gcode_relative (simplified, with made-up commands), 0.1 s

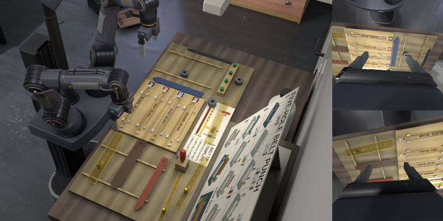R 412 -209 201, 0 0 -100, 8 100 0, 93. L 363 133 300, 0 0 -100, 0 100 0, 110. Base. Camera 1013 -1100 1524, -27 58 -77, 91 42 1

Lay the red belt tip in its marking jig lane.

T1 G91 G1 X16.9 Y-11.0 Z0.4 A0.0 B0.1 C-5.8 S60.3
T2 G91 G1 X3.4 Y22.3 Z-0.3
